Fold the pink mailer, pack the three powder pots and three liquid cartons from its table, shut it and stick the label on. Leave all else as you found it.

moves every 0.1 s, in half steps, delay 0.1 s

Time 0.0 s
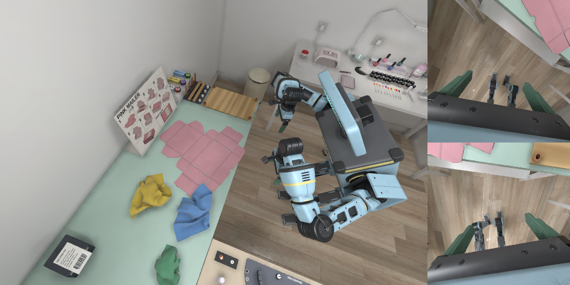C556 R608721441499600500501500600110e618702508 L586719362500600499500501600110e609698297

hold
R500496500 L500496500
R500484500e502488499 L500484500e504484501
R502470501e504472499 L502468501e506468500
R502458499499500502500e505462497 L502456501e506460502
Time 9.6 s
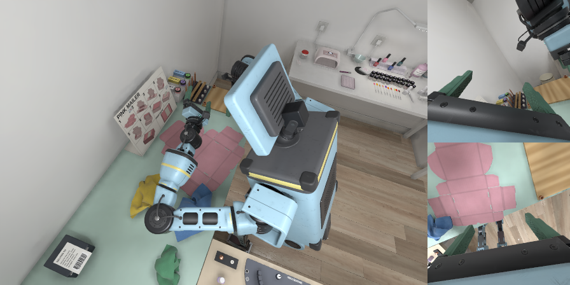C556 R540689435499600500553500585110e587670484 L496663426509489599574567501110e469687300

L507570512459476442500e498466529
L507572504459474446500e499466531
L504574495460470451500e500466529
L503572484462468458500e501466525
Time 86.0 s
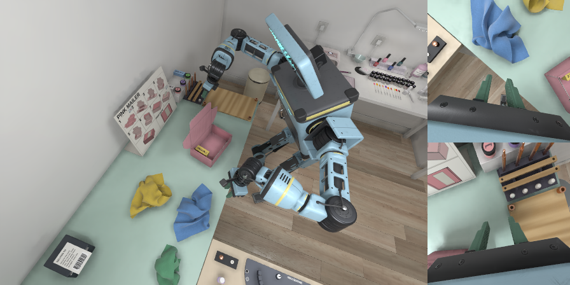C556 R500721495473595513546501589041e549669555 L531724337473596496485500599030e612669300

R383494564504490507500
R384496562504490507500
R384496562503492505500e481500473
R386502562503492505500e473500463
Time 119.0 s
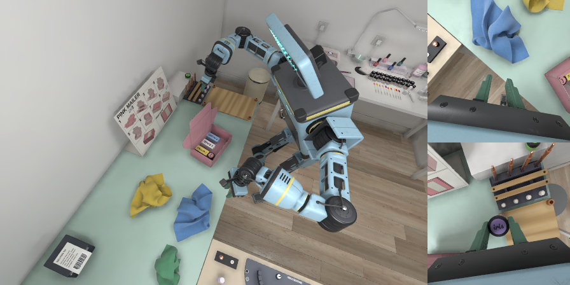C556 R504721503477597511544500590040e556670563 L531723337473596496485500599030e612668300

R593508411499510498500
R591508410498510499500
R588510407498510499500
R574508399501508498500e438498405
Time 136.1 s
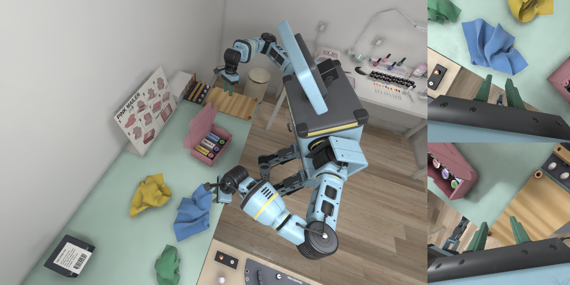C556 R539715489499597475455522587048e594671554 L516723331473596501505500600030e590668280

B499537465
B499538464
B499539464
B499539464
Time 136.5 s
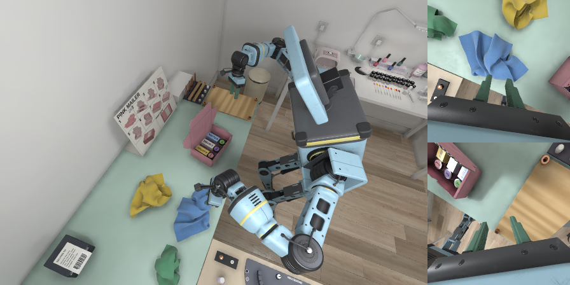C556 R547715484496597475465522591048e609671543 L508723329473596504515500599030e575668270

B500539463
B500539463
B499540463
B499539463
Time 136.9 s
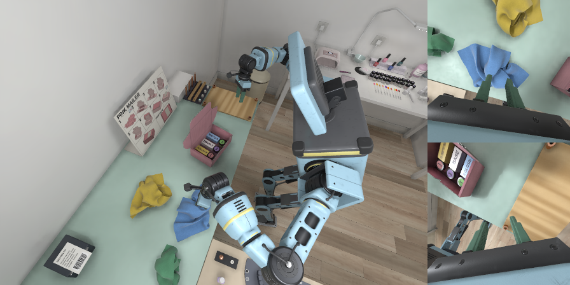C556 R555715478494597476475522594048e623671529 L498723328474596507526500596030e559668262

B499539463
B499538464
B499537465
B499536467
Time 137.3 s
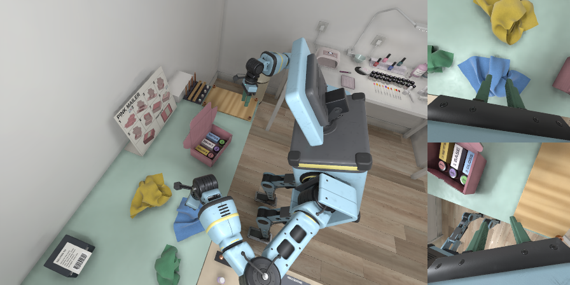C556 R562715470491597477486522597048e636671514 L489723328475596510537500593030e542668256

B499535468
B499533469
B499531470
B499530472
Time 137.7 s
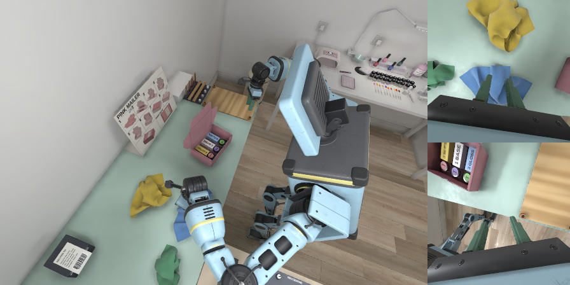C556 R568715463489597478496522598048e645671499 L481724328476596512546500589030e527668251

B499528474
B499525476
B499523478
B500521481
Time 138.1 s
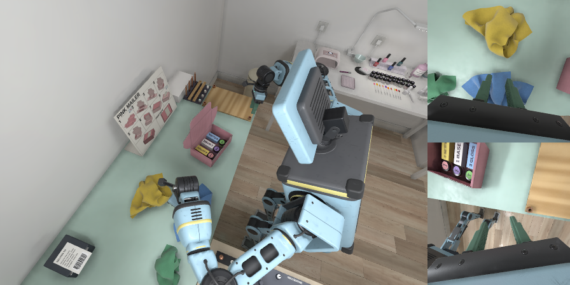C556 R572714457487597479503522598048e652671487 L475724329477596514553500585030e514668249

B500518483
B499516485
B499513488
B499510491
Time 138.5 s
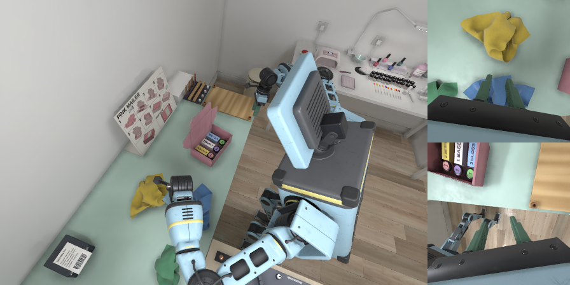C556 R574715453486597479508522597048e656671478 L471724331478596515557500582030e505668249

B500507493
B500504496
hold
hold
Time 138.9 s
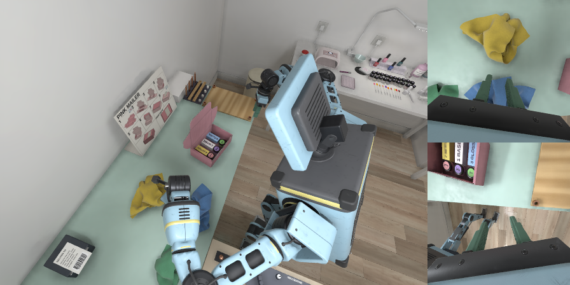C556 R575715452486597480510522597048e657671475 L470724331478596516558500581030e502668248

R502500501500500500486 L500498506502504501504
R500500500 L499490537506526500500
L501480569513550500500
L504474587515562500500
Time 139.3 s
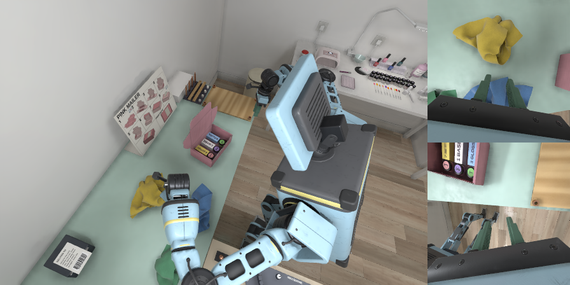C556 R575715452486597480510522597034e657671475 L470722336480596522569498573034e501668250

R493498504499496502500 L504472587516564501500
R455490518499474512500 L504472587516562501500e482496549
R413480533498450522500 L502472584516562501500e481494557
R393476539498440527500 L502474584516564501500
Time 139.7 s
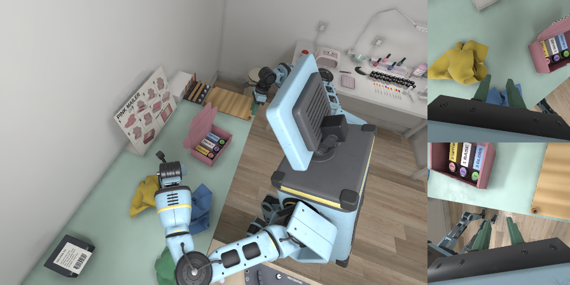C556 R568713455483596477495522597034e654671475 L470716355495592539594492533034e497667259

R390474541498438529500 L502474584516564501500
R393474539498438529500 L505474583516562501500
R397474539498440529500 L506474579516560501500
R406478535499446525500e402496480 L506478571515556500500
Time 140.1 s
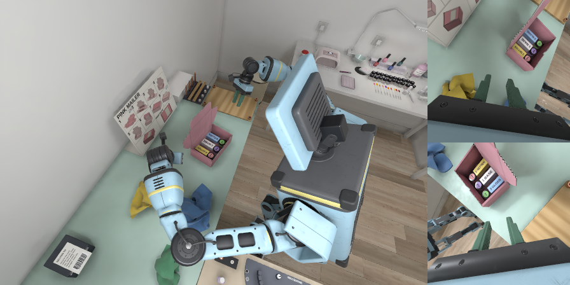C556 R545707463477591466448518583034e635672475 L470710373515587547598491485034e493668275

R416480532500452523500e402492473 L504480564515550500500
R425490522500458521500e409494469 L508492559512542501500
R439518503500470515500 L515516555508530502500
R457534491500482508500 L520530545504520501500
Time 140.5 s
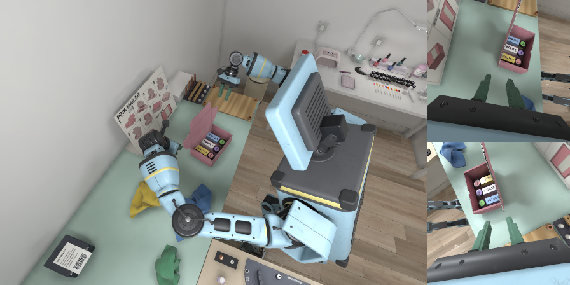C556 R527704469476587457420508560034e613671469 L472708387532583546587494451034e492671293

R475526493501490504500 L513522527504510501500
R490510497 L505510510
R499502498 Le499494502
L500500500
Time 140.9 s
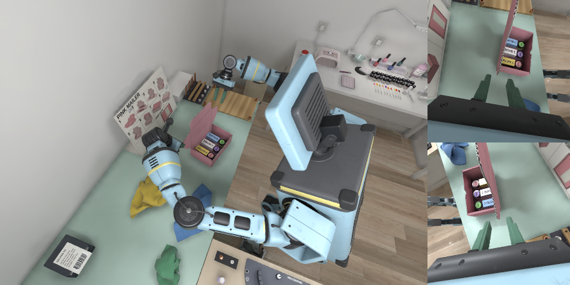C556 R523708467477587456416506555034e606673465 L474712392535582546584495445034e493674300

R500502500499500502500
hold
R500500500500500500500
hold
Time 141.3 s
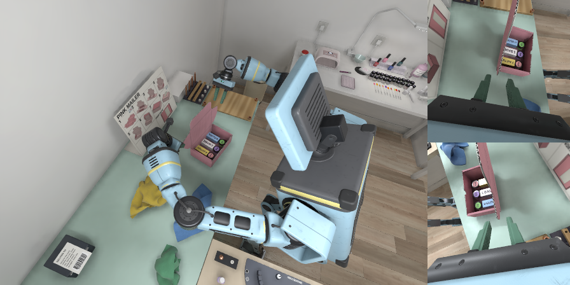C556 R523709467476586456416505555034e607674466 L474712392535582546584495445034e493673300

hold
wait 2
R501522490498504499500 L508524507499494498500
R500546479499510498500 L518550511497488497500
R497554476 L520558518497490497500e501520502
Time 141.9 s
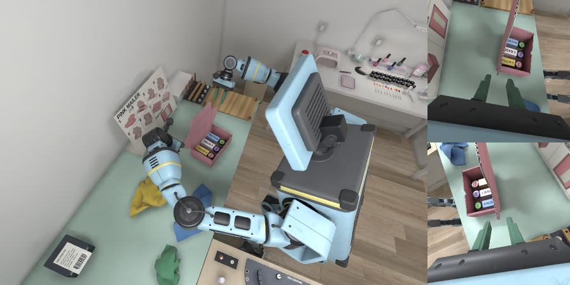C556 R523710466476586456417505556034e607675466 L475713393534582546585494447034e492674300

R492546479 L517544522
R491532483 L513532519
R495520490 L507520510
R497508495 L503508503
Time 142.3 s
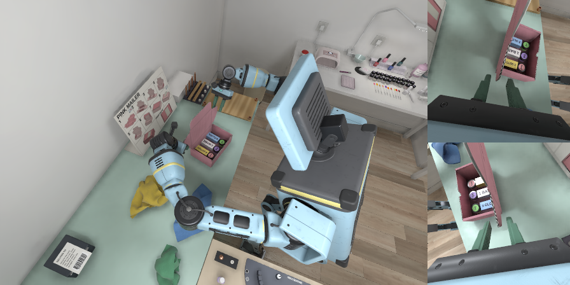C556 R521720462476587456419507558034e608680466 L478724397534582546587492451034e493678302

hold
R500500500 L500500500
hold
R499500502500500500466 L500500500500500500466
hold
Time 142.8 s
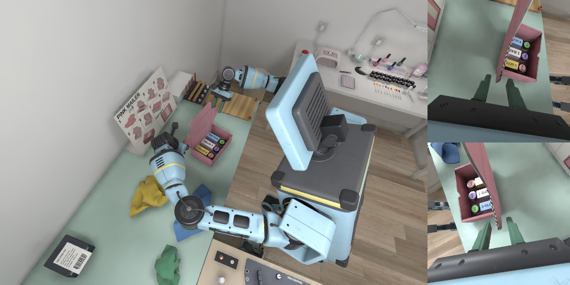C556 R521721461475587456419506558034e608680466 L479725397533582547587493451034e493679302

hold
hold
hold
hold
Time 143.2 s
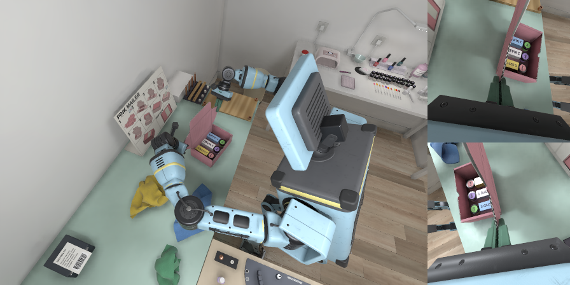C556 R521721462475587456419506558003e608680466 L479725397533582547587493451002e493679302

R502498499500504500500 L500500500500498500500
R506498493502516501500 L505500497501488502500
R511498491504532501500 L510500495502476507500
R515498486504548501500e559492526 L519498493500458506500
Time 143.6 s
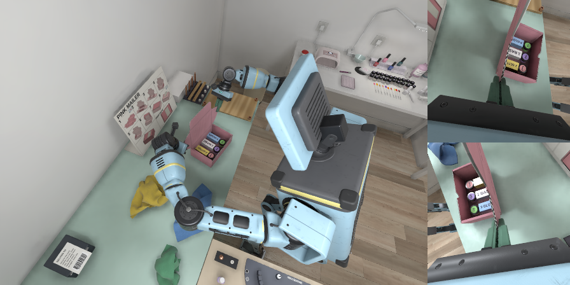C556 R521721461473587458422506563002e611681467 L479725397531582548588493454002e493679300

R516498482502558499500e560486522 L523500492497444503500e494470448
R513498479502558499500e547486516 L525500493498442501500e497462462
R510498480502554499500e536486511 L524502495499444504500
R509500482502554501500 L524502497499446504500
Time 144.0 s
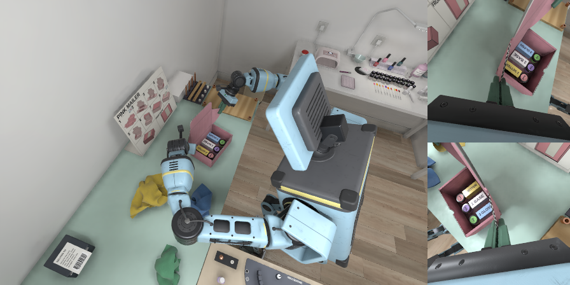C556 R524721457458587475453503588002e623679472 L484724396509583556599497489002e492673290

R508500481502554501500 L523504500499448502500e501488504
R506500481502554501500 L522504502499446502500e500518515
R504498478502560501500e490510497 L524504505499440502500e501532532
R503500476501566502500 L525504507501434502500e504522551
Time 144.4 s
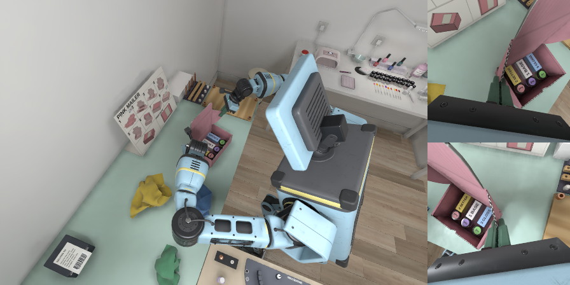C556 R526721453451587495491500600002e627676473 L489724396484582555596499529002e492671290

R499502477503568505500 L524506511503432505500
R499502477502566507500 L521508513505432506500
R498504479503562511500 L520510510508438507500
R500506479506556516500 L519512508511444512500
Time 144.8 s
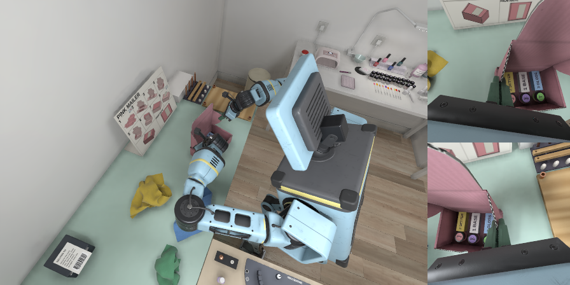C556 R526722447451585521538499592003e620679471 L495725399457579543571501570002e493675303

R508514481513540527500 L519520499517458520500e517520555
R517520484520522537500 L517526491525474530500e513526535
R523526486525510543500 L515532484526486539500e510538522
R522528488529504544500 L513536483527492541500e513548520
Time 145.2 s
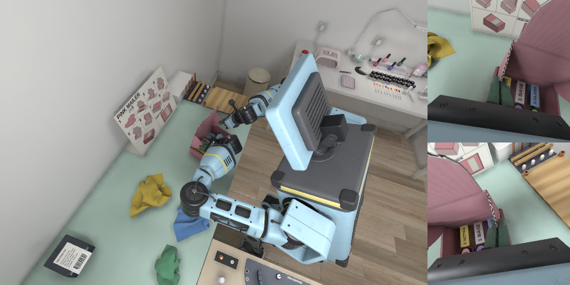C556 R527725442445572543562501578003e615684469 L500728400434565539549498587002e496679314

R521528492529500542500 L509538484526498541500e513546519
R520530495529494536500 L505538483520504539500e512540516
R515520498522494525500 L502528486512504531500
R509512498513496514500 L499518489506500516500
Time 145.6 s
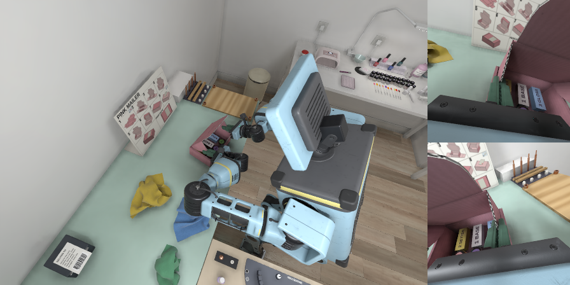C556 R531731440427542554560502580003e619694468 L504734397420533550552497585002e498688318

R504504501504498507500 L494510492502498507500
L493508494
hold
hold
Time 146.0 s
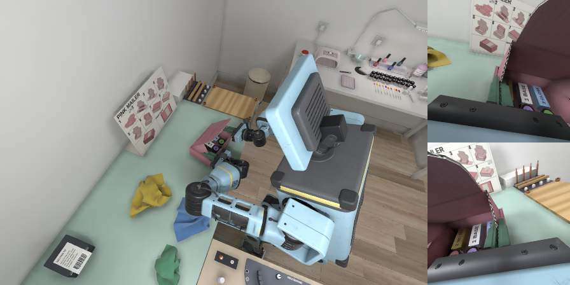C556 R532733439423534554558500582003e620697468 L504736396419524554555499583002e499690319

R500500500500500500500
hold
hold
hold
R500500500500500500500
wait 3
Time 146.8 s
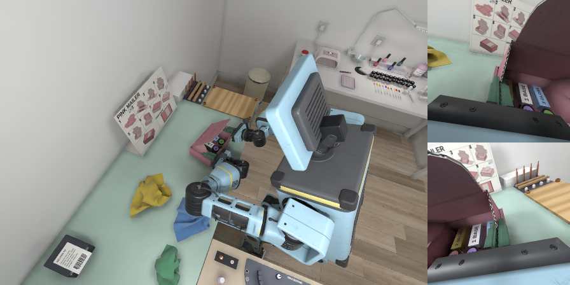C556 R532733439423534554558499582002e620697468 L504736396419525553555498584002e499690319

R500500500500500500540
R500500500500500500540
R500500500499500502540
R502502501500500500539
hold
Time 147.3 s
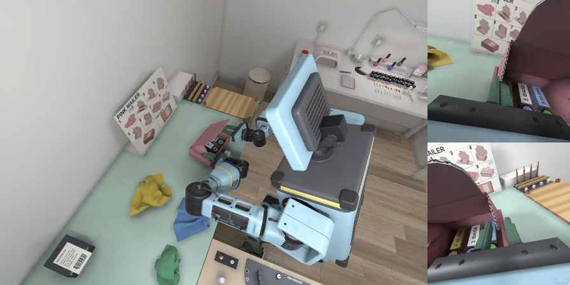C556 R532732439423533555558500582035e620697468 L504737396418525552554499584002e499690319

hold
R502498499498500499500
R530484484496498499500
R559468469500492494500e529482515
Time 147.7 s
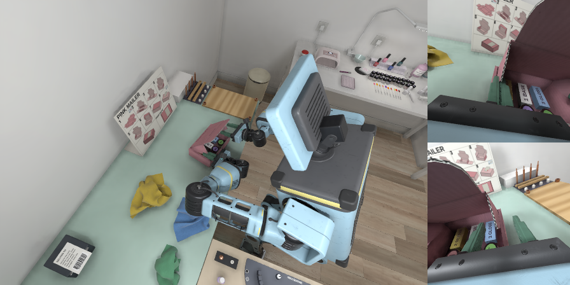C556 R533733439423534554558500582060e620697468 L504737396418525552554499584002e499690319

R559462482505476476500e553448526
R541462504507462460500e575414535
R531464515509454455500
R528464517508452452500
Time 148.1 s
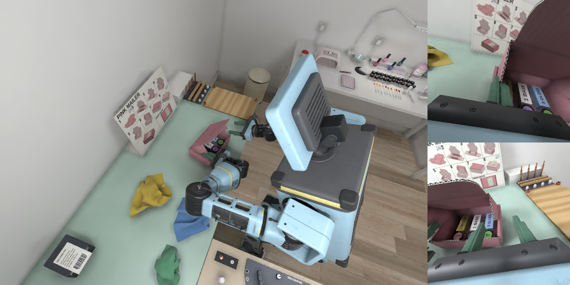C556 R544725436422545543543489590060e631687473 L504737396418525552553499585002e499690319

R527464516507452454500
R525466516507454456500
R519466514507456456500
R512466510507456454500
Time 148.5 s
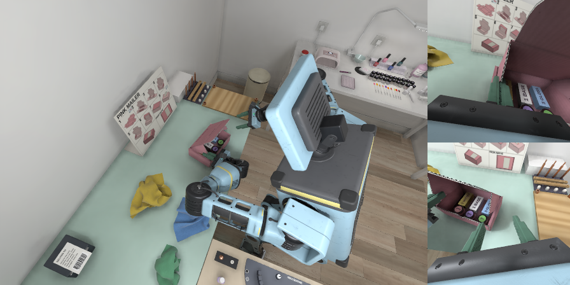C556 R550717439430569520503476597060e648670475 L504737396418525552553499585002e499690319

R498466501507454454500
R481464492508452452500
R455464476508452452500e393440481
R426466460507454454500e356440464
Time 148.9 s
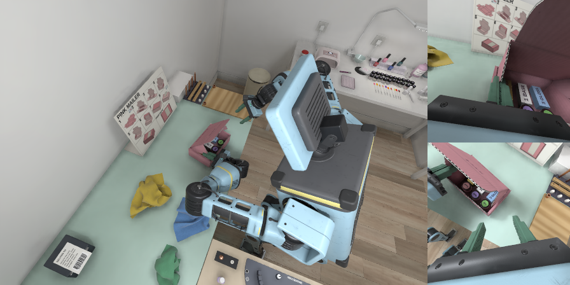C556 R549709440453588504463476590060e642658474 L504737396418525552553499585002e499690319

R412468453507456456500
R410468453506458458500
R423482459504462464500
R439506467504470472500
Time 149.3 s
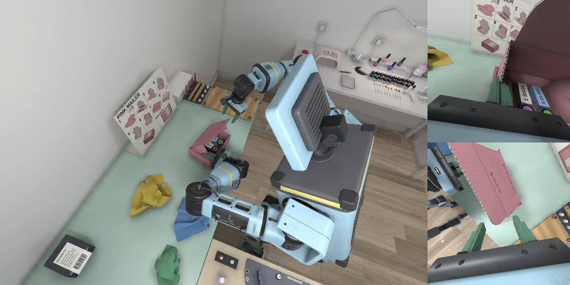C556 R532701431484599498429490570060e610648463 L504737396418525552553499585002e499690319

R460518480503482482500
R480512490502490492500
R490506497502496499500
hold
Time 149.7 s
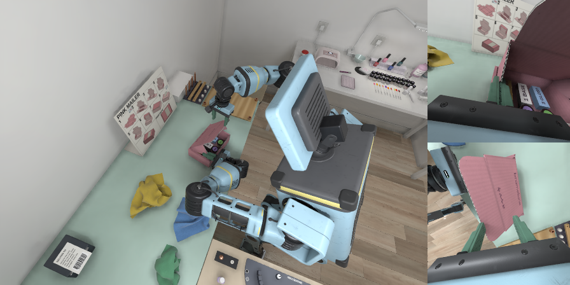C556 R523703425500600499418501557060e594650452 L503737396418525552553499585002e499690319

hold
R498504501
hold
R490514499
R478534496499500502500
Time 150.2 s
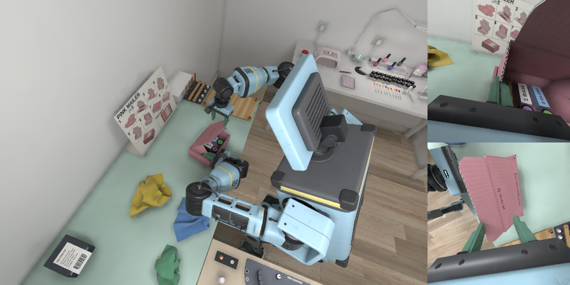C556 R522703425501600500417501556060e593650452 L503737396418525552553499585002e499690319

R477548493e485520494
R490550491501500504500e494514500
R511542491
R517544491
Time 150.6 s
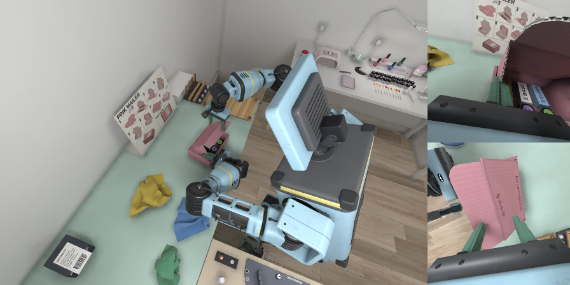C556 R520710424502600499417502555060e590653450 L503737396417524551552500585002e499690319

R512542493
R504540499
R497536503
R494532507
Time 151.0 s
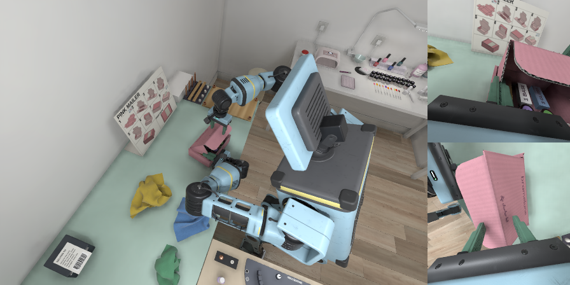C556 R522717422500600499417501555059e591656452 L504737396418524552553499585002e499690319

R494524507
hold
hold
hold
